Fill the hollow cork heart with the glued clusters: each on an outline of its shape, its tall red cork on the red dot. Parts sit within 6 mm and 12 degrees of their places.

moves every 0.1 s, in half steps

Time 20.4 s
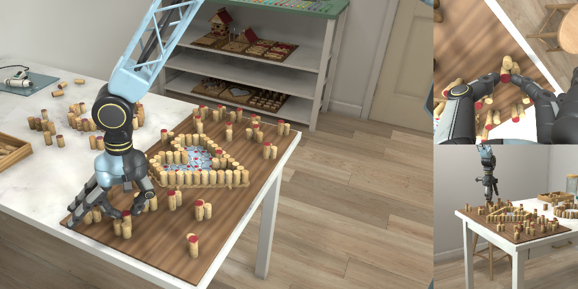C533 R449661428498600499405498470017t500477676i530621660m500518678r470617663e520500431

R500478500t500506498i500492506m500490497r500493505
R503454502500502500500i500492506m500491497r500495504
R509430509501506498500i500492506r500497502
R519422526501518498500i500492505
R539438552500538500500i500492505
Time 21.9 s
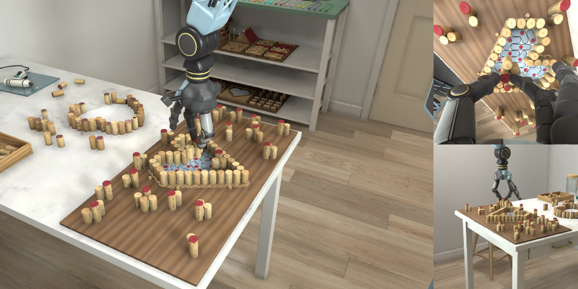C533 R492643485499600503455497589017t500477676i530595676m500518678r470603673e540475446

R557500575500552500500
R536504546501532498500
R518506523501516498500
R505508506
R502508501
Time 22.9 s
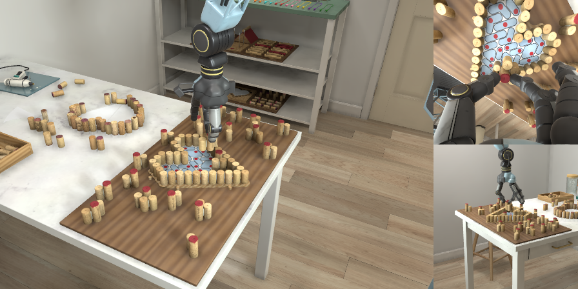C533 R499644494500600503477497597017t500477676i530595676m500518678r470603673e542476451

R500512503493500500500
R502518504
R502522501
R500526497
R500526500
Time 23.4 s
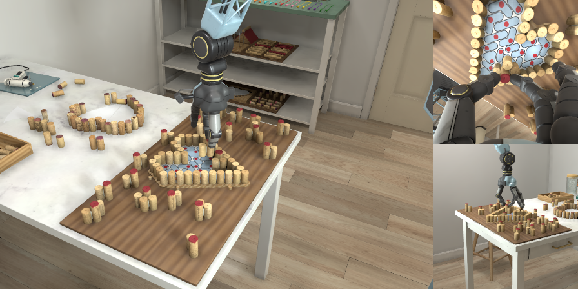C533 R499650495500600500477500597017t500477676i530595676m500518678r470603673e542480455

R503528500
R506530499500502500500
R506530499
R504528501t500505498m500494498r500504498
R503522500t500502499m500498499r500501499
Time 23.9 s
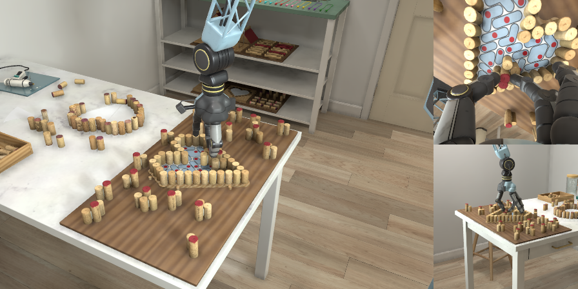C533 R500658495500600500477500597017t500477676i530595676m500518678r470604673e539486457

R500514500t500499500m500501500r500499500
R500508500r500499501
Rt500499500
Rt500499500m500501500
Rt500496500i500504498m500504500r500502499
Rt500495500i500512494m500506500r500508494
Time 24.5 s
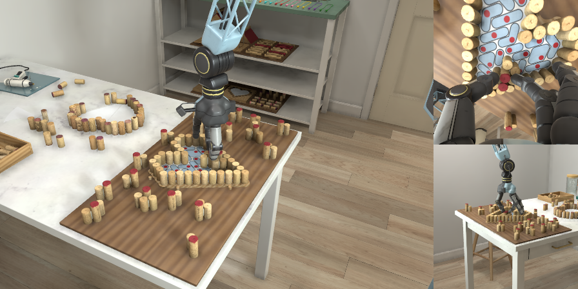C533 R500660495500600500477500597022t500475676i530596676m500521678r470604673e539488458

Rt500496500i500520489r500510493
R500498500t500499500i500519488r500514489
R498482499i500515489
R496466499i500510492r500509493
R481460499500498500500r500505496
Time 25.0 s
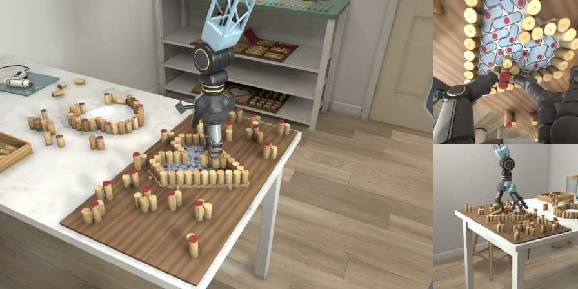C533 R500657495500600500477500597030t500472676i530619662m500526678r470614666e540485457

R461466497500494500500i500504497r500505496e499488487
R427482495500488500500r500505496
R401494494501484498500r500505496
R385500492503482500500r500505496
R381500491502482501500r500505495
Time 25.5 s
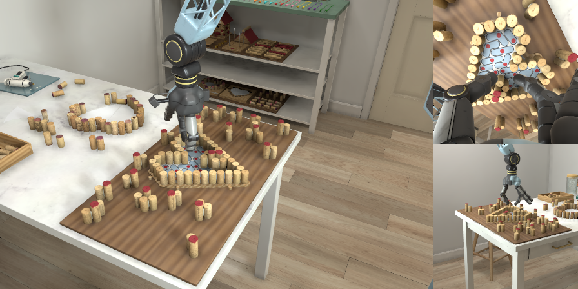C533 R479652493500600501466499594030t500472676i530625657m500526678r470620661e534489451

R384500494502482501500
R384500494503480502500r500504496
R391500491503482502500
R404500493502486501500
R436506496500490503500
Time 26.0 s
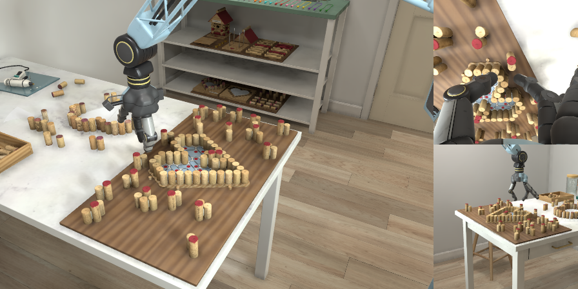C533 R449651492500600502451498587030t500472676i530625657m500526678r470621661e524506447

R467510498500494503500
R488510499
R497512500
hold
hold
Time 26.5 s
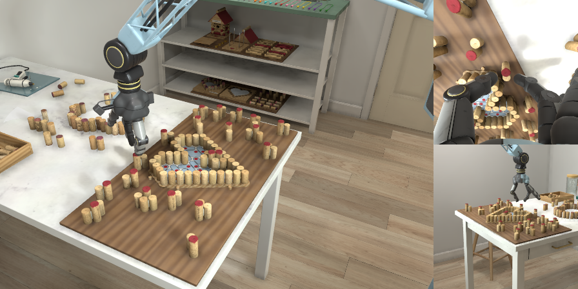C533 R444655491500600502449498586030t500472676i530625657m500526678r470621660e522511447

hold
hold
R500512500500502500500
R499522502500504500500
R499528502500504500500
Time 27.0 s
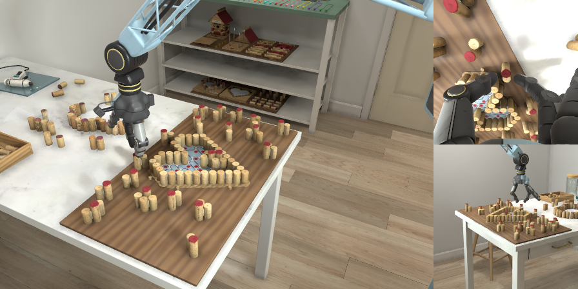C533 R444656491499600502450498587030t500472676i530625657m500526678r470621660e522513447

R500528500t500502500m500498500r500504496
R501520498t500505500m500494500
R500510500
Rt500505500m500494500
Rt500505500m500496500
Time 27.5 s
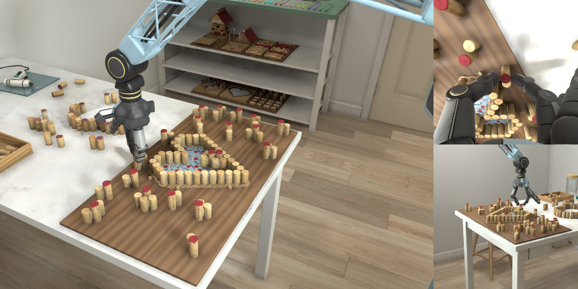C533 R444661492499600502451498587020t500477676i530625657m500520678r470620661e521516447

Rt500502499m500496498r500504496
Rt500504498i500497503m500492496r500501499
R500496500t500505498i500492507m500490496r500496503
R500482500i500491507m500492497r500494505
R503462500i500490508m500493498r500494505
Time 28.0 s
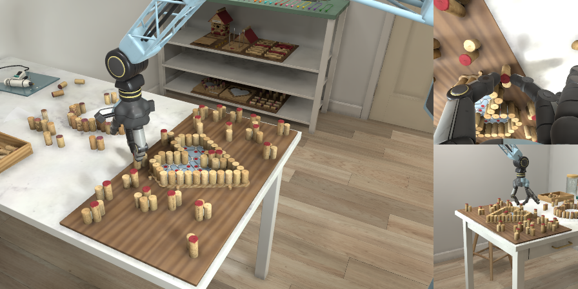C533 R444660492499600502451498587017t500478676i530618663m500518677r470614666e521515447

R510436500500504500500i500492506r500496503
R526422499500510500500i500492505r500497502
R562432495500526500500i500496503r500497502
R601454493500540500500i500496503
R625476491500550500500i500495503r500498501
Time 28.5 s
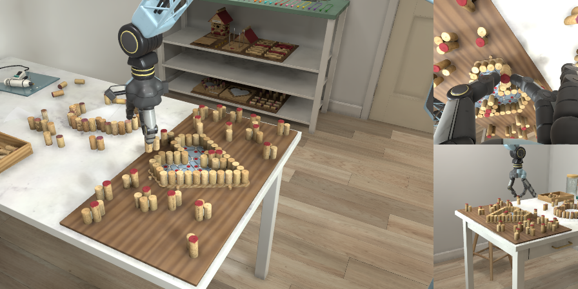C533 R457644491499600503468497595017t500478676i530609670m500518677r470609670e528494444

R637492490500554497500i500499500
R633500489500554497500i500501499r500498501
R617502490498548499500i500498501r500496502
R581504494498532499500i500495503r500496502
R543506499500516497500r500496502
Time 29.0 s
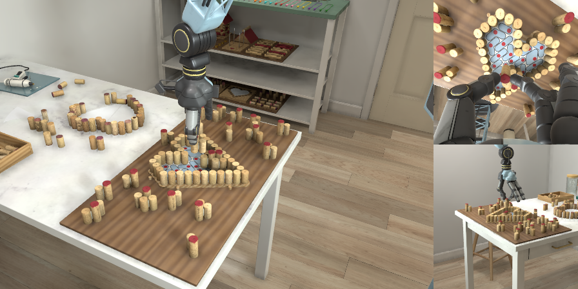C533 R489643488499600503511497599017t500478676i530604672m500518677r470603673e536478441

R516508499500506497500r500496502
R504510498
R500506500i500499500r500496502
hold
Ri500498501r500497501
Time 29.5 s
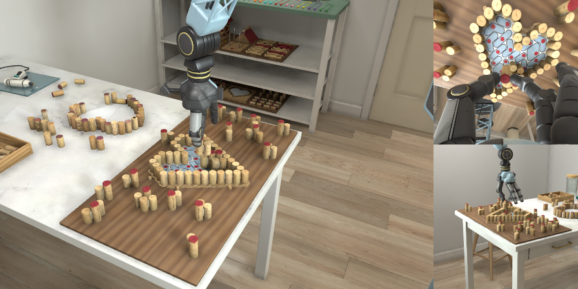C533 R491644488501600503514497599017t500478676i530600674m500518677r470598675e535478441

Ri500497501
Rr500498501
R499506504493498500500
R498512506486498500500i500497501r500498501
R501518506488498499500
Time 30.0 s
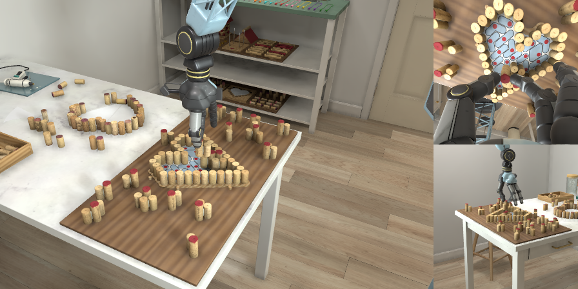C533 R491646489501600497513503599017t500478676i530596676m500518677r470595676e536480446

R500522500
R501526496
R502528501
R501528506
R502528504
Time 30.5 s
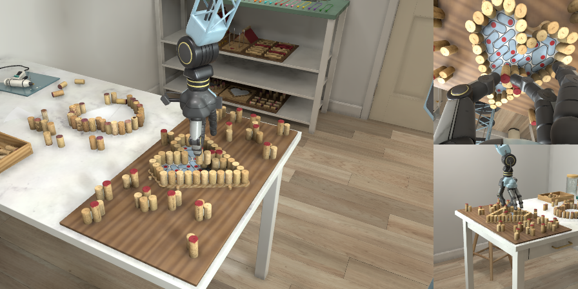C533 R491653489501600496512504599017t500478676i530595676m500518677r470595677e535486449

R502528504
R504528505t500504499m500495499
R502524504t500501500m500498500
R500516500t500499500m500500499
R500508497m500500499
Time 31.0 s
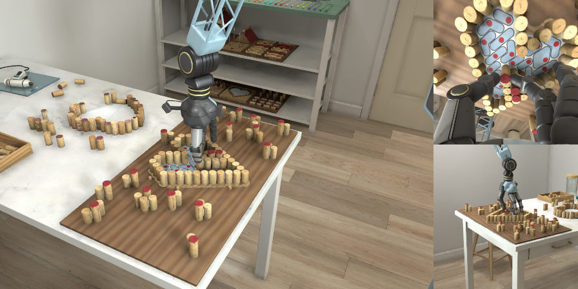C533 R491659490501600496512504599018t500477676i530595676m500519678r470595677e533491452

Rt500499500m500501500
Rt500499500m500501500
R500500500t500497500m500503500
Rt500496500m500504500
Rt500497500i500508496m500504500r500509496
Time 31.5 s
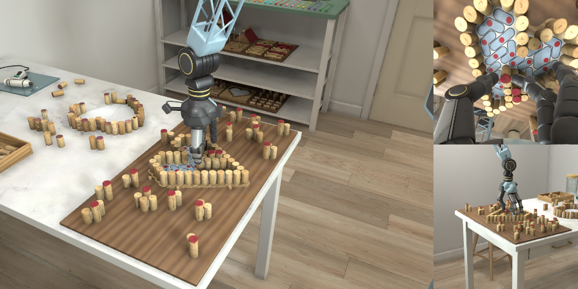C533 R491660490501600496512504599026t500473676i530595676m500523678r470595676e533491452

R500496500i500516491r500517491
R500482500i500517490m500502501r500517490
R502468504i500516490r500514491
R511462523500498500500i500512492m500501500r500512491
R521466547500496500500i500510492r500511491
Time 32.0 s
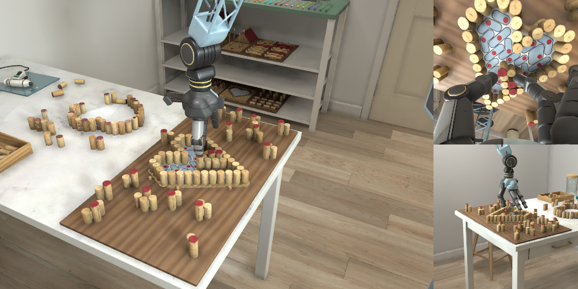C533 R493653493501600496512504599029t500473676i530619662m500525678r470618663e535487451

R535480582501492498500i500507494
R548492612503490500500e540508568
R556500628503490500500r500502498
R559500635503492502500
R558500632503490502500
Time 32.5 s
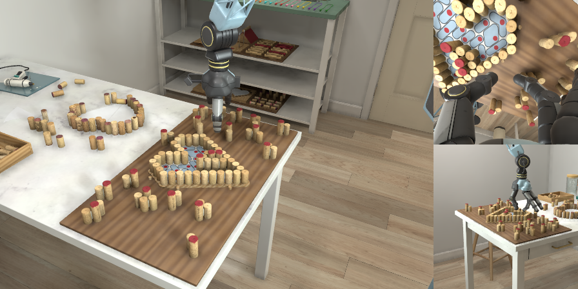C533 R505652521501600498504502600029t500473676i530624657m500525678r470624657e546489468

R559500631504490501500
R560500633504490501500
R556500631504490501500
R555500623504492501500
R548500605504492501500
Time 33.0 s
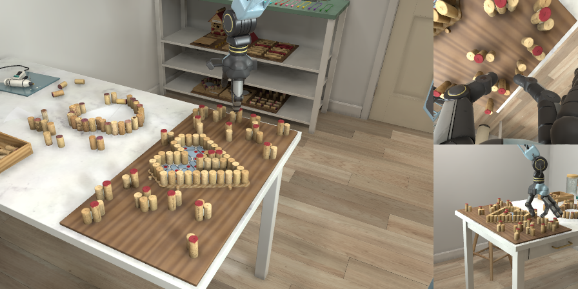C533 R522652559501600501494499600029t500473676i530624657m500525678r470624657e559498487

R532504572
R517508539503498502500
R505512513
R500512503
R498508499
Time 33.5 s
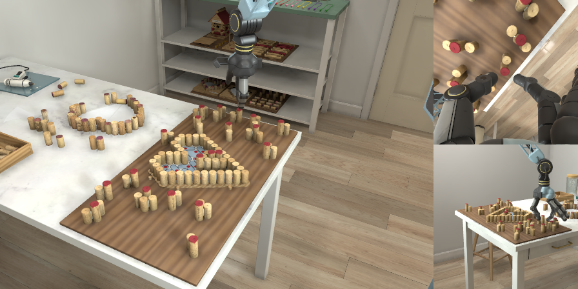C533 R525654567500600502492498600029t500473676i530624657m500525678r470624657e563503493

hold
hold
hold
R500512497
R500522497
R498528499
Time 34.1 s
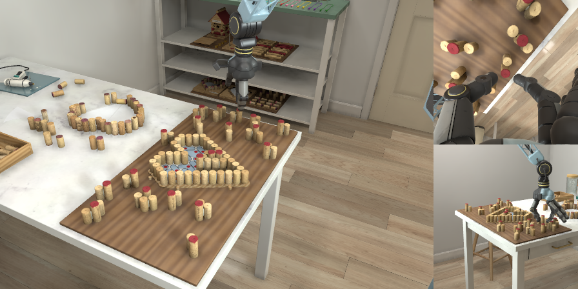C533 R525657567500600503492497600029t500473676i530624657m500525678r470624657e562505493

R498526499t500502500m500499500
R501520498t500505500m500496500
R501510498t500505500
R500502500t500505500m500496500
Rt500505500m500496500
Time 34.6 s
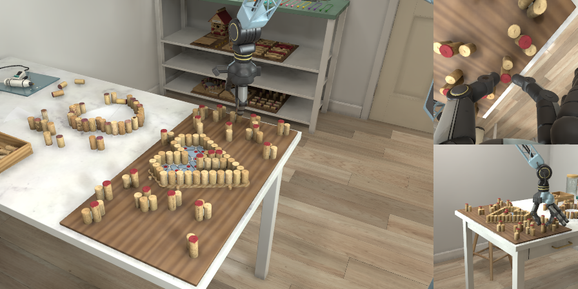C533 R525661567500600503492497600021t500477676i530624657m500522678r470624657e562508494

Rm500496500
Rt500502499i500499501m500496499r500499501
R500496500t500505498i500493506m500492497r500493506
R500482500
R500462497t500506498i500492506m500491497r500492506
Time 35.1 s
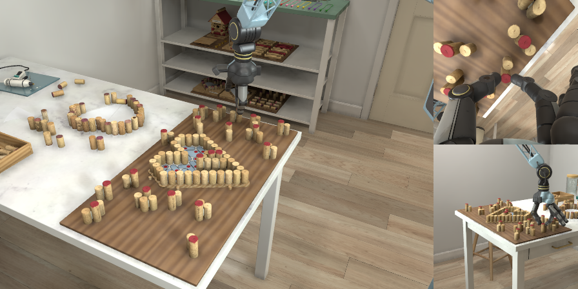C533 R525660567500600503492497600017t500479676i530619662m500520678r470620661e562507494

R496438492500504500500i500492506r500492506
R490422480500508497500i500492506r500492506
R476430451500518497500i500492505r500492505
R461454423500528500500i500492505r500492505
R449478402500538500500i500492505r500492505
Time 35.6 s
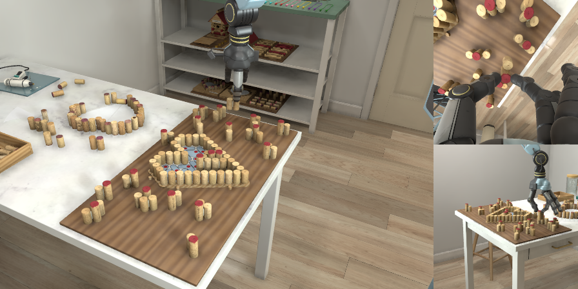C533 R520643557500600503505497600017t500479676i530607670m500520678r470607670e558492483

R445492395498542499500i500492505r500492505
R441500389498542499500i500493504r500492504
R442502388500542500500
R444500389500542500500
R444498389498542499500i500498501r500497501
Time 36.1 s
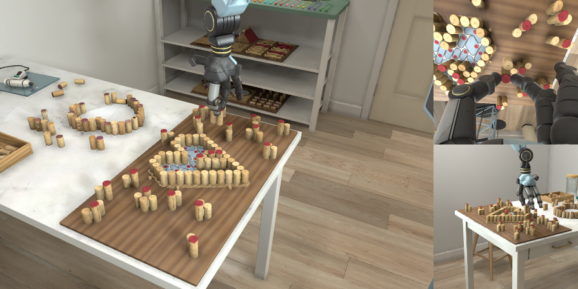C533 R505643527501600503544497590017t500479676i530599675m500520678r470597675e543485462

R444500389498542499500
R443502391500542500500e456492417
R447500398500538500500
R455500411498534499500
R470504439498522499500
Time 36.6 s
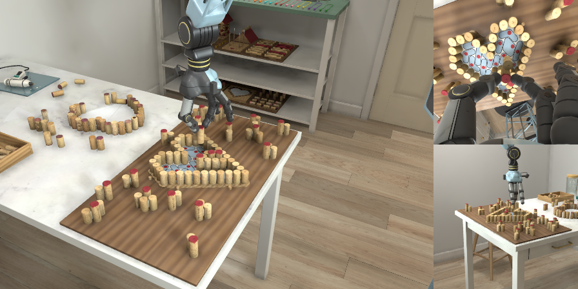C533 R490643499502600502574497567017t500479676i530597676m500520678r470595676e532483439

R483504468500512500500
R495506489
R500508497
R500508500
hold
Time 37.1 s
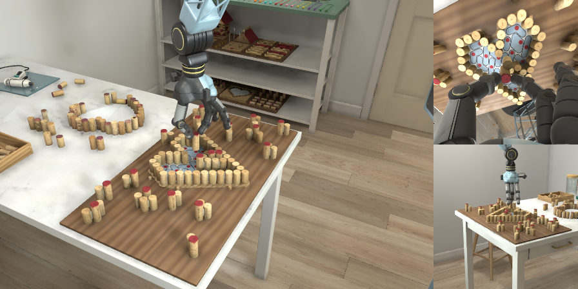C533 R488644495502600502578497563017t500479676i530597676m500520678r470595676e530485436

hold
hold
R500504500502500501500
R501510498503498500500
R501518498503498500500
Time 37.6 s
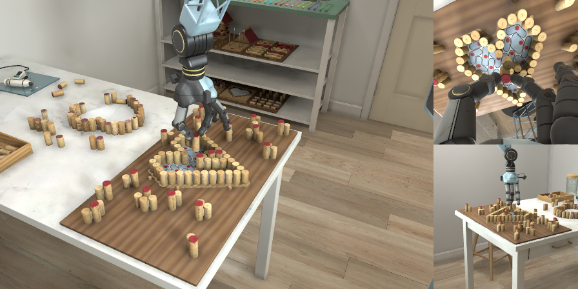C533 R488646495503600503577496564017t500479676i530597676m500520678r470595676e529485436

R498524499
R500526500
R502526501
R501528498500498500500
R499528494502494501500
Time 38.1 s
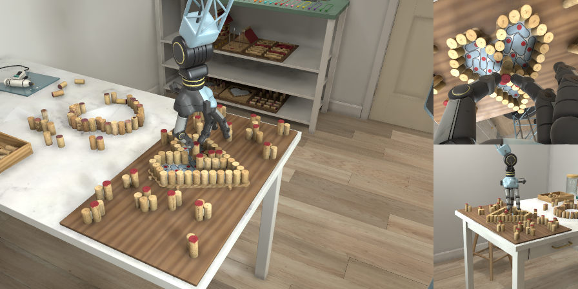C533 R488653495502600503576496565017t500479676i530597676m500520678r470595676e527490437

R500530493502494501500
R502528494500494500500t500505498m500494498
R500522497t500502499m500498499
R500514500t500499500m500501500
R501508498
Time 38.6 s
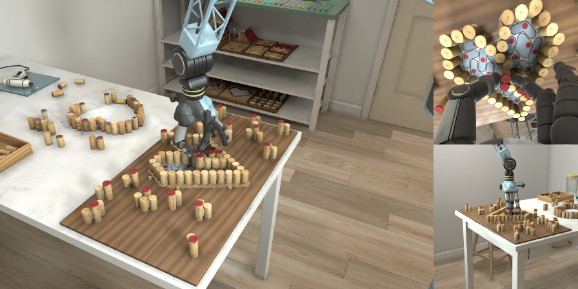C533 R488659494502600504574496567019t500479676i530597676m500521678r470595676e526494439

R500504500t500499500
R500502500t500498500m500501500
Rt500496500m500503500
Rt500493500i500509495m500505500r500510495
Rt500495500i500516491r500519489
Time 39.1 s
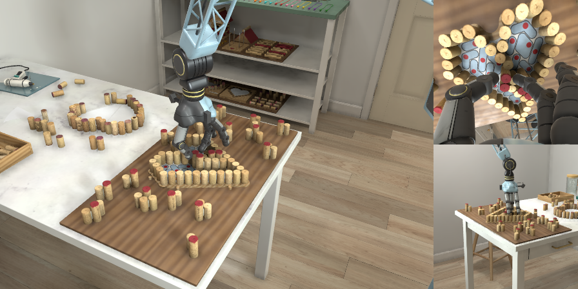C533 R488660494502600504574496567028t500474676i530602673m500525678r470600673e525495439

R502496501i500516490m500502500r500520488
R502482501i500513491r500518488
R504468501r500511492
R519462504500502500500i500507495r500507494
R539466511500504500500i500505496
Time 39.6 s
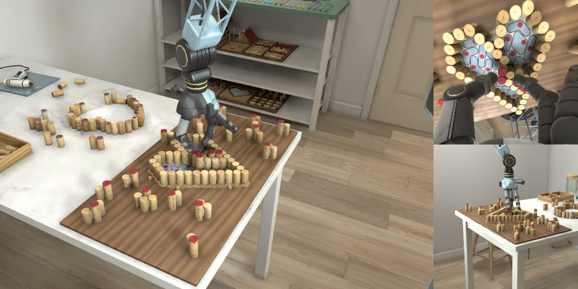C533 R491653494502600504575496566030t500472676i530618663m500526678r470621661e527490438

R573480522498508499500i500505496r500505496
R598492531498512499500i500505496
R612500533498512499500i500505496r500504497
R617500532498512499500
R619500533498512499500
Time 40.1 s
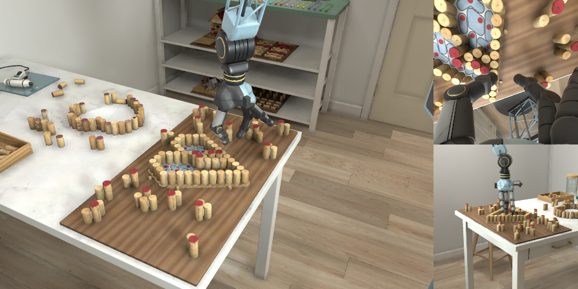C533 R519652502503600503581496558030t500472676i530623659m500526678r470625657e538481449

R616498534499512502500i500502498
R608500531499512502500
R595500528498510499500
R565504519500508497500
R533508509
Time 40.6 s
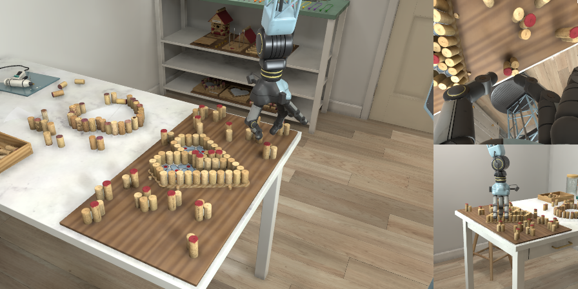C533 R543652509502600502586497551030t500472676i530623659m500526678r470624658e552476465

R513512502
R503512500
R500508500
R498504499
hold
hold
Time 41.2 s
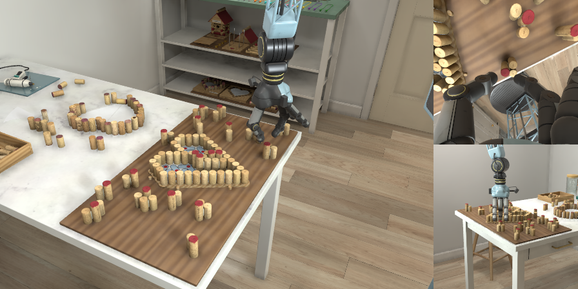C533 R544654509503600502586497551030t500472676i530623659m500526678r470624658e552478466

R500510500
R500522500499502502500
R498528499
R500526500t500502500i500502498m500499500
R500520500t500505500m500495500
